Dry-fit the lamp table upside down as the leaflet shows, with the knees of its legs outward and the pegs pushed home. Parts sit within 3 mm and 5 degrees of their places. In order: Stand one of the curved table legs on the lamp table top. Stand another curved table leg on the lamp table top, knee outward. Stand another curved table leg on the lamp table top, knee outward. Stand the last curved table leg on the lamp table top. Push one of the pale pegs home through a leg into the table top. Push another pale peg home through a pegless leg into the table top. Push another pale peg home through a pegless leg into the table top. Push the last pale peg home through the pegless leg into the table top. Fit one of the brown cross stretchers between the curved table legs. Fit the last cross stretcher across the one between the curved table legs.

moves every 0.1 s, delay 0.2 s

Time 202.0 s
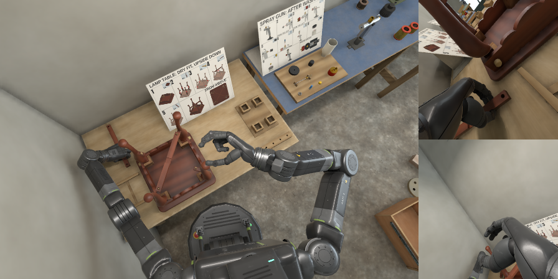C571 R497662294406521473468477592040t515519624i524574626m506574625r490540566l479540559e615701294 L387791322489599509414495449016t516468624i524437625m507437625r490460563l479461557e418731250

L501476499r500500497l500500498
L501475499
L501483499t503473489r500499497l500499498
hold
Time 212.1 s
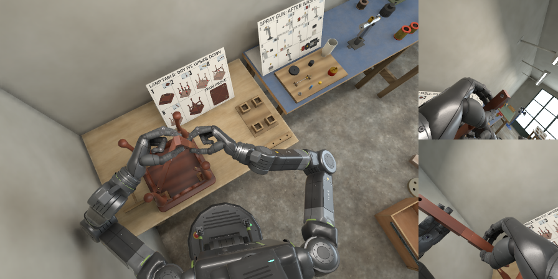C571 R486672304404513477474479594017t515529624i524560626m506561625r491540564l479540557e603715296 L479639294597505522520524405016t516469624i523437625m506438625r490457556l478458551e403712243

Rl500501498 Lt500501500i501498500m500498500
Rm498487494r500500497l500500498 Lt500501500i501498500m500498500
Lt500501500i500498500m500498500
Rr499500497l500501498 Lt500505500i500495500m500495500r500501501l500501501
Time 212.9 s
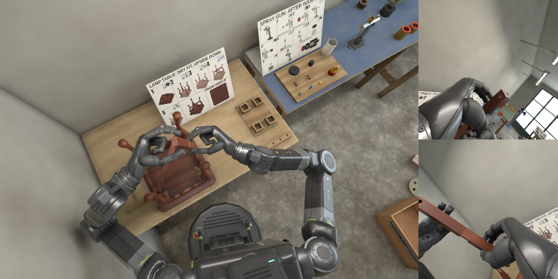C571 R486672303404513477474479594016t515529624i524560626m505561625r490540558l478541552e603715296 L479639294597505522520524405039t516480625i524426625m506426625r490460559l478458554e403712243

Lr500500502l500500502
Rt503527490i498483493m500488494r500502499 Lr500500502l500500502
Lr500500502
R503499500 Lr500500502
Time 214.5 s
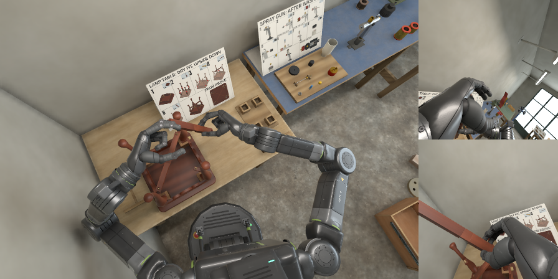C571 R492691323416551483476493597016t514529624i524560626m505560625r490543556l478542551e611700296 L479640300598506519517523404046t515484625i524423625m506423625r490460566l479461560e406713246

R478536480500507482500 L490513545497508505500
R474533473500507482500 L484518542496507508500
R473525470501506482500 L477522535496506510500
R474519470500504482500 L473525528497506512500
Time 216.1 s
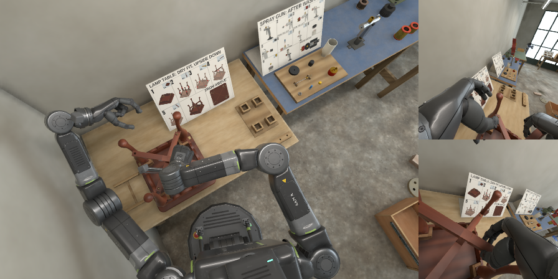C571 R469724303498600500522501597016t515529624i524560626m506560625r490543556l478542551e543672290 L429688331568571480467505406046t515484625i524423625m506423625r490460566l479461560e411697257

R502513500 L488508497501502506500
hold
hold
hold
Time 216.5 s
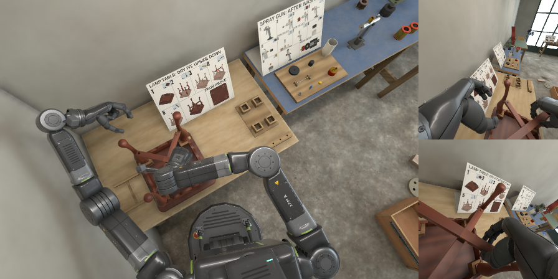C571 R469730303501600500525500597016t515529624i524560626m506560625r490543556l478542551e541675290 L422693330560577478463503407046t515484625i524423625m506423625r490460566l479461560e411694257

hold
R501501498501502502500
R502503498501504505500
R503502498501504504500
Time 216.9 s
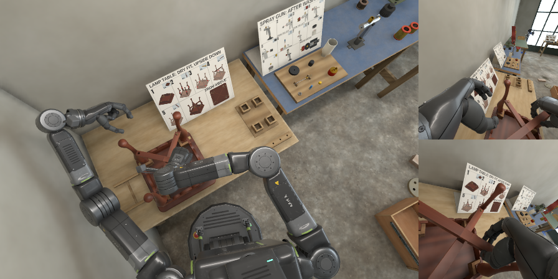C571 R469730303500600500526500597016t515529624i524560626m506560625r490543556l478542551e541675290 L422693330560577479464503407046t515484625i524423625m506423625r490460566l479461560e411694257

hold
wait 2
R501500499
R501501499
R501503499
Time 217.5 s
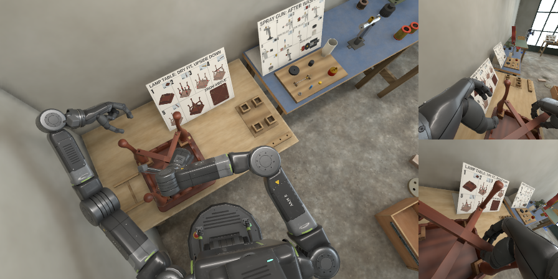C571 R469731302496600501529500596016t515529624i524560626m506560625r490543556l478542551e541676290 L422693330560577479464503407046t515484625i524423625m506423625r490460566l479461560e411694257

R502503499
R502503499501500501500t505528489i496482492m499489495
R501502500
R501502500
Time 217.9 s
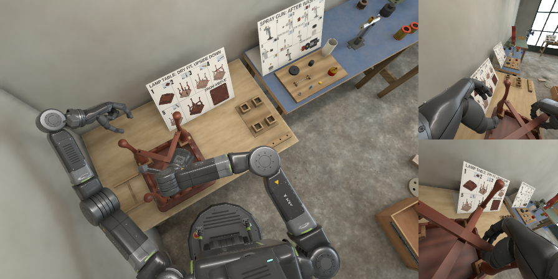C571 R469732302496600501529500596016t515529624i524560626m506560625r490543556l478542551e541677291 L422693330560577479464503407046t515484625i524423625m506423625r490460566l479461560e411694257

R501502499
R502502499
R502502499
hold
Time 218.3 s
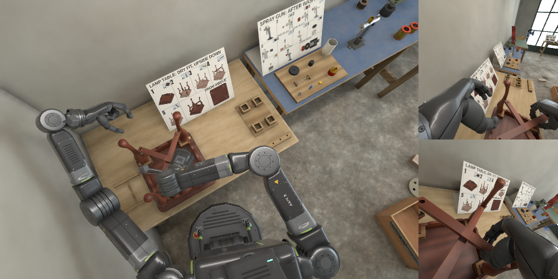C571 R469734303496600502529499596016t516529624i522560626m505560625r490543556l478542551e541678291 L422693330560577479464503407046t515484625i524423625m506423625r490460566l479461560e411694257

R501499499t504528490m500490496
hold
hold
hold
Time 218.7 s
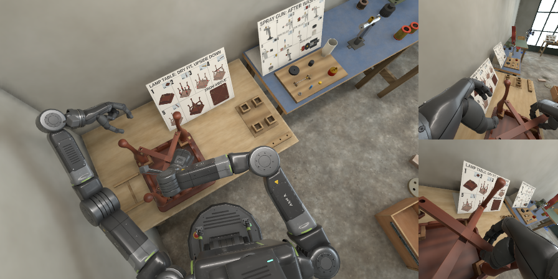C571 R469734303496600502529499596016t516529624i522560626m505560625r490543556l478542551e541678291 L422693330560577479464503407046t515484625i524423625m506423625r490460566l479461560e411694257

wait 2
R502497499t503526491m500491497
R502495499t502524492i499483493m500493497
R501493499t502523493i499484494
R501493499t502521493m500494497
Rt503521494i497486495
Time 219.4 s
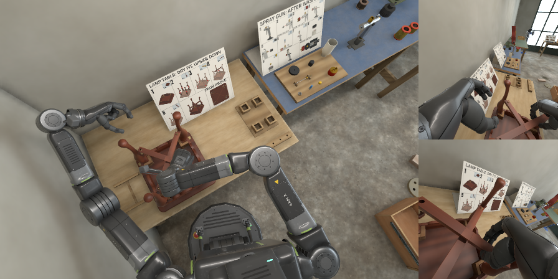C571 R469733303496600502529499596016t515528624i524559625m505560625r490543556l478542551e542678291 L422693330560577479464503407046t515484625i524423625m506423625r490460566l479461560e411694257

Rt503520494m500494498
Ri498487495
hold
hold
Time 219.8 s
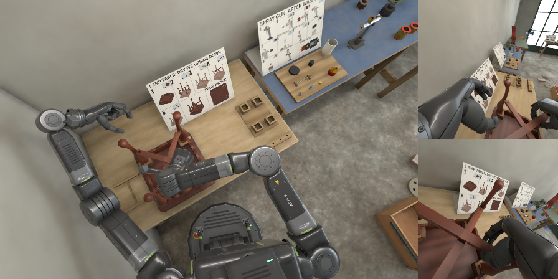C571 R469732303496600502529499596017t514528624i523559626m506560625r490543556l478542551e542677291 L422693330560577479464503407046t515484625i524423625m506423625r490460566l479461560e411694257

Rt504519495
R501499500499501500500
hold
R501500499500500499500
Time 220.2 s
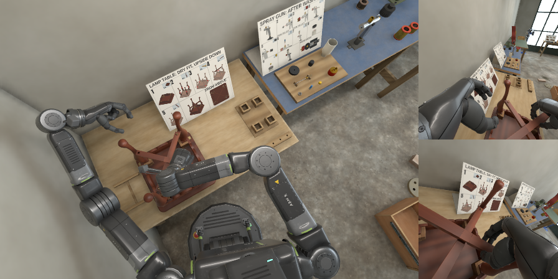C571 R469732303496600502529499596017t514528625i524559625m506560625r490543556l478542551e541677291 L422693330560577479464503407046t515484625i524423625m506423625r490460566l479461560e411694257

R501500499
R501500499
R501500499
R501501499500500500500
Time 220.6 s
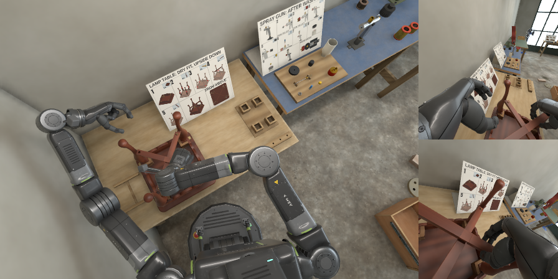C571 R469732303497600501530500595017t515528625i524559625m506560625r490543556l478542551e541677290 L422693330560577479464503407046t515484625i524423625m506423625r490460566l479461560e411694257

hold
R501500499500500499500
R501500499
hold
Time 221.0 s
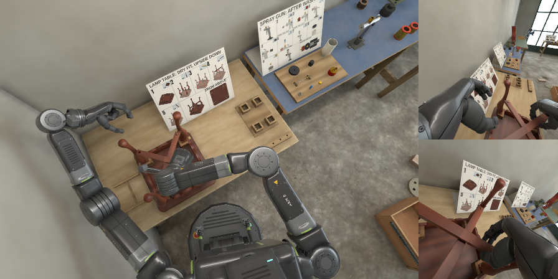C571 R469733303497600501530500595017t515528625i524559625m506560625r490543556l478542551e540678290 L422693330560577479464503407046t515484625i524423625m506423625r490460566l479461560e411694257

hold
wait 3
R502499499
R502499500500501500500
R502500500
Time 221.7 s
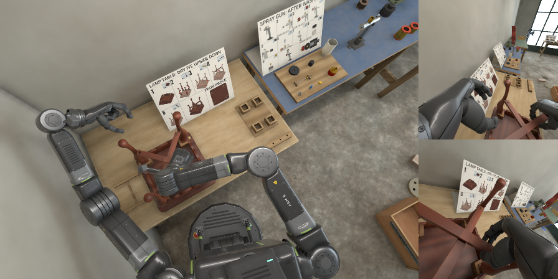C571 R469733303498600501530499595017t515528625i524559625m506560625r490543556l478542551e540678290 L422693330560577479464503407046t515484625i524423625m506423625r490460566l479461560e411694257

R502501499500501501500
hold
R502500499
R501501499500500501500
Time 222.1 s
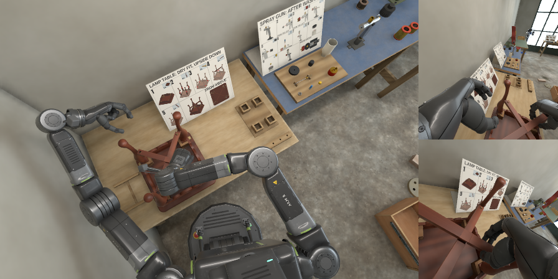C571 R469734303498600501531500595017t515528625i524559625m506560625r490543556l478542551e541679290 L422693330560577479464503407046t515484625i524423625m506423625r490460566l479461560e411694257

R501501499t505520494m500495498
hold
hold
Rt504517495i497489495m500496498
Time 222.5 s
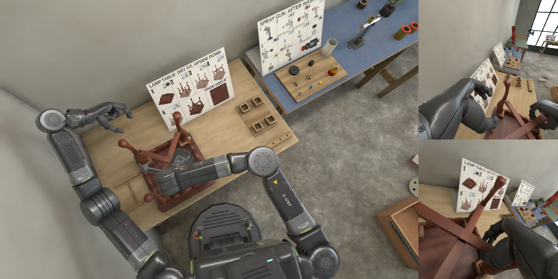C571 R469735303497600501531500595017t515528625i524559626m506560625r490543556l478542551e541679291 L422693330560577479464503407046t515484625i524423625m506423625r490460566l479461560e411694257

R503499500t504514496i498491496m500497499
R504500500t503512497i498492497m500498499
R502500500t503510498i499493498
R500499501t502509498
R498498500i499494498m500498499
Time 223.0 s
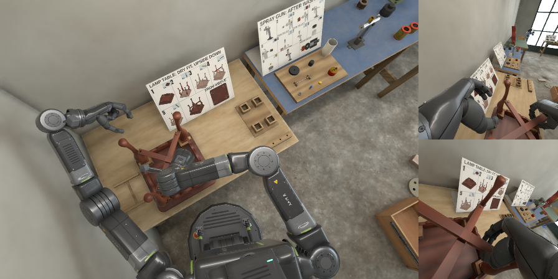C571 R470735303497600501531500595018t515528625i524560625m506561625r490543556l478542551e541679291 L422693330560577479464503407046t515484625i524423625m506423625r490460566l479461560e411694257

R498499498t502508498l500500501
R499499496r500500501
R501499496
R503500496i499495499r500500501l501499501
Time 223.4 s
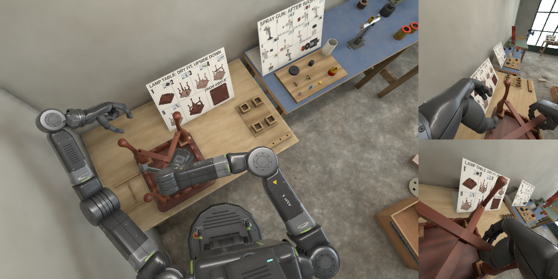C571 R469735303497600501531500595018t515527625i524560625m506561625r490543556l478542551e540679290 L422693330560577479464503407046t515484625i524423625m506423625r490460566l479461560e411694257

R504501497r500500501
R504502499t502507499m500499500l501499501
R504502500t501507499r500500501
R503502501
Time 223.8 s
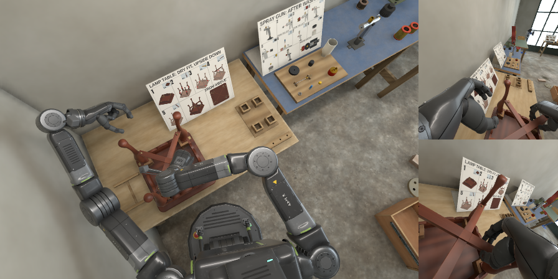C571 R469736302497600501531500595018t516527625i524560626m506561625r490542557l479541552e541680291 L422693330560577479464503407046t515484625i524423625m506423625r490460566l479461560e411694257

R502501502
R500499502
R499499502
R498499500
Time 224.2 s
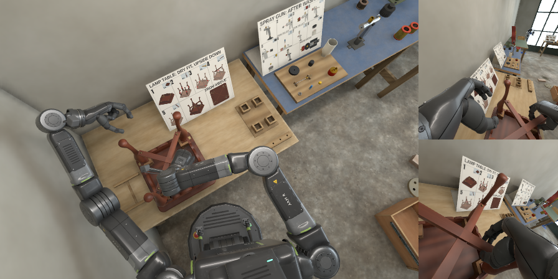C571 R470737303497600501531500595019t515527625i524560626m507562626r490542558l479541553e541680291 L422693330560577479464503407046t515484625i524423625m506423625r490460566l479461560e411694257

R499499498
R500499497
R501499496
R502499496
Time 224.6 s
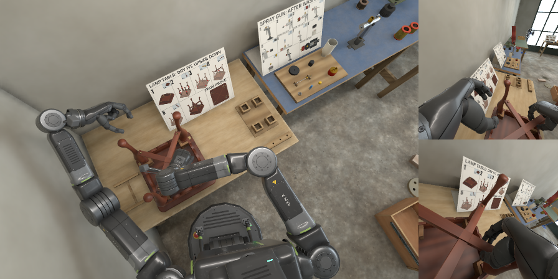C571 R469737303497600501531500595018t515527625i524560626m507562626r490542558l479541553e540680291 L422693330560577479464503407046t515484625i524423625m506423625r490460566l479461560e411694257

R503499497
R504499499
R504499500
R502500500
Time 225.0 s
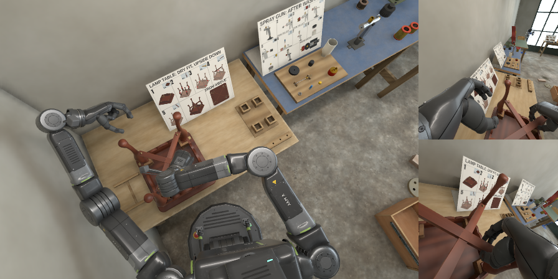C571 R469737302497600501531500595018t515527625i524560626m507562626r490542558l479541553e541681291 L422693330560577479464503407046t515484625i524423625m506423625r490460566l479461560e411694257

R500502501
R500502500
R501502499
R501501499
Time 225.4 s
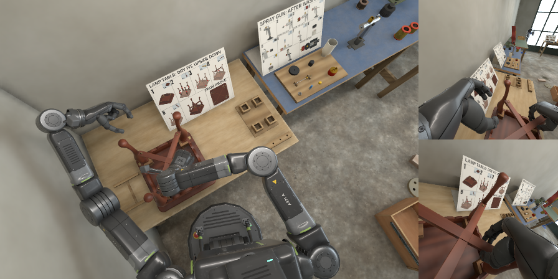C571 R469738303497600501531500595018t515527625i524560626m507562626r490542558l479541553e541681291 L422693330560577479464503407046t515484625i524423625m506423625r490460566l479461560e411694257

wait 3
Rt501504499i499497499
Rt501500500i500500501m500499500
Rt500499500i500501500m500501500
Rt500498500i500502500m500502500
Rt500498500i500502499m500503500
Rt500497500i500503500m500504500
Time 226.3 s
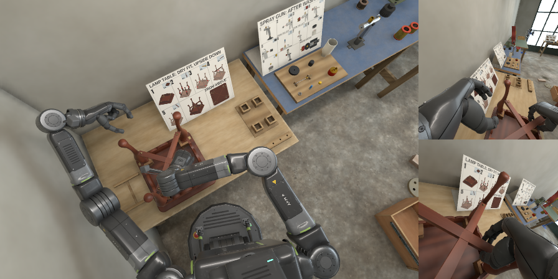C571 R469738303497600501531500595021t515526625i524561626m507563626r490542558l479541553e541681291 L422693330560577479464503407046t515484625i524423625m506423625r490460566l479461560e411694257

Rt500493500i500511500m500509500r500499502l500499502
Rt500493500i500512500m500510500r500498503
Rt500497499i499509499r500499503l500499505
hold
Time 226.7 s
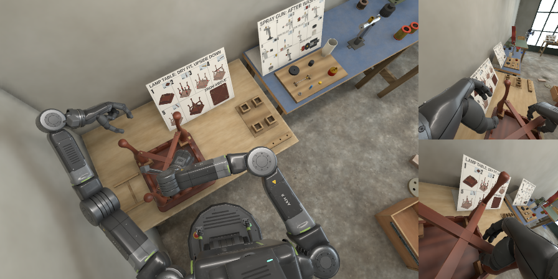C571 R469738303497600501531500595037t515520625i524571626m507571626r490541560l479540554e541681291 L422693330560577479464503407046t515484625i524423625m506423625r490460566l479461560e411694257

Rr500500502l500500504
Rr500500502
R501493499
R501483499i500499500m500499499r500500502
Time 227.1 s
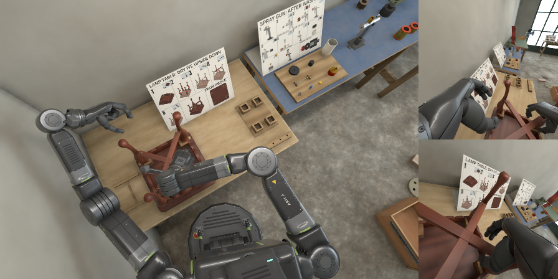C571 R469738303497600501531500595040t515520624i523575625m507575626r490541563l478539559e541681291 L422693330560577479464503407046t515484625i524423625m506423625r490460566l479461560e411694257

R504472500500498502500r500500502e505483500 Le500499500
R507465501501496504500
R516461504501493507500r500499502
R526460508501490509500e543474512
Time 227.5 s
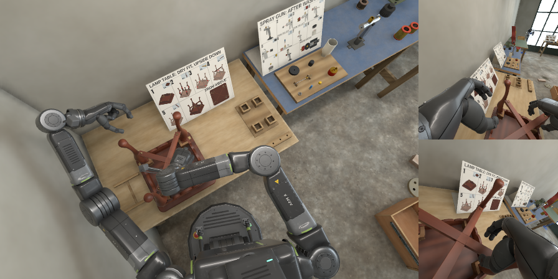C571 R470728303494600502529500596039t515520624i523574625m507574625r490541565l478539559e544675292 L422693330560577479464503407046t515484625i524423625m506423625r490460566l479461560e411694257

R535460512501489509500e556470511
R540462511500488509500e561478509
R541465508500487508500
R543465506501485507500
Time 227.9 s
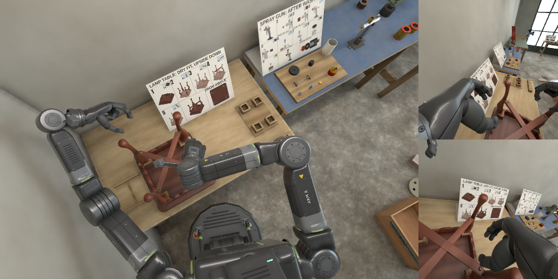C571 R483712307481598501513502599039t515520624i523574625m507574625r490540566l478539559e567665296 L422693330560577479464503407046t515484625i524423625m506423625r490460566l479461560e411694257

R544469502501484507500
R546472498499485509500e566514498
R544476495498486509500
R539480494498488508500
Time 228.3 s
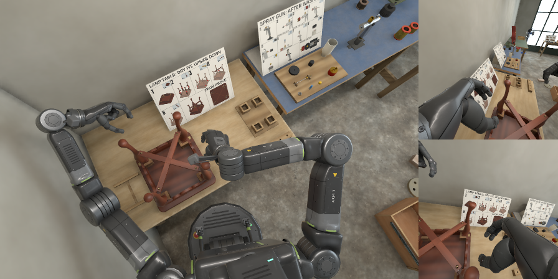C571 R501698308469595496490501600039t515520624i523574625m507574625r490540566l478539559e596666297 L422693330560577479464503407046t515484625i524423625m506423625r490460566l479461560e411694257

R526487495498491505500
R512494497
hold
hold
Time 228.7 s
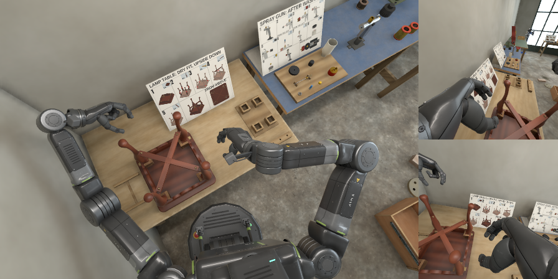C571 R512692306463592490477502597039t515520624i523574625m507574625r490540566l478539559e612671294 L423693330560577479464503407046t515484625i524423625m506423625r490460566l479461560e411694257

hold
hold
hold
hold
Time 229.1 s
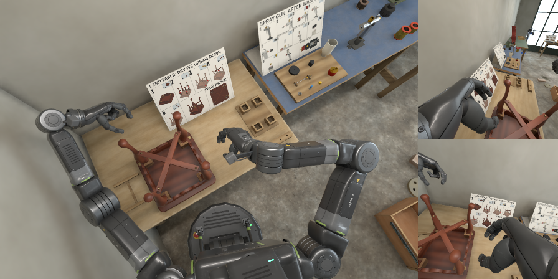C571 R512693307463592489477502597039t515520624i523574625m507574625r490540566l478539559e611671294 L422693330560577479464503407046t515484625i524423625m506423625r490460566l479461560e411694257

R502499500
hold
hold
hold
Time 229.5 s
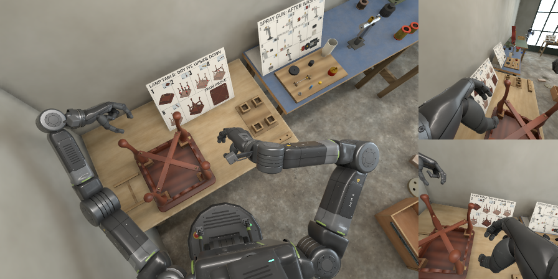C571 R512693307463592490477502597039t515520624i523574625m507574625r490540566l478539559e612671294 L422693330560577479464503407046t515484625i524423625m506423625r490460566l479461560e411694257

hold
hold
hold
hold
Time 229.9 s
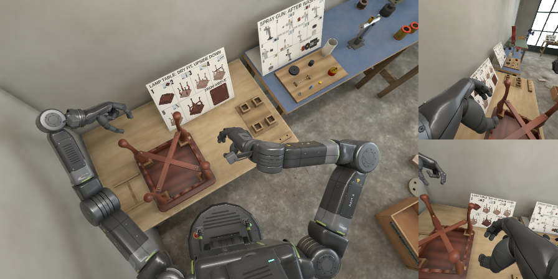C571 R512693307463592489477502597039t515520624i523574625m507574625r490540566l478539559e612671294 L422693330560577479464503407046t515484625i524423625m506423625r490460566l479461560e411694257

done
